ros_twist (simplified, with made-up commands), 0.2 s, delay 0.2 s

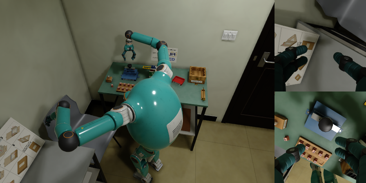R 508 -397 222, 2 11 -99, -54 -83 -10, 55, tips 0 -37 146, 12 35 147, -12 35 147. L 445 469 222, 48 29 -83, -57 -62 -54, 48, tips 0 33 145, 12 -32 147, -12 -32 147. Base. Camera -491 703 1257, 46 -54 -70, -79 -61 -4

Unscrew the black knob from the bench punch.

right_twist: {linear: {x: 0.017, y: -0.038, z: -0.079}, angular: {x: -0.19, y: 0.07, z: -0.50}}
right_gripper: {position: 0.055}
right_thumb: {thumb_x: 0.000, thumb_y: 0.000, thumb_z: 0.000}
right_index: {index_x: 0.000, index_y: 0.000, index_z: 0.000}
right_middle: {middle_x: 0.000, middle_y: 0.000, middle_z: 0.000}
left_twist: {linear: {x: 0.000, y: 0.000, z: 0.000}, angular: {x: 0.00, y: 0.00, z: 0.00}}
left_gripper: {position: 0.048}
left_thumb: {thumb_x: 0.000, thumb_y: 0.000, thumb_z: 0.000}
left_index: {index_x: 0.000, index_y: 0.000, index_z: 0.000}
left_middle: {middle_x: 0.000, middle_y: 0.000, middle_z: 0.000}
cmd_vel: {linear: {x: 0.000, y: 0.000}, angular: {z: 0.00}}
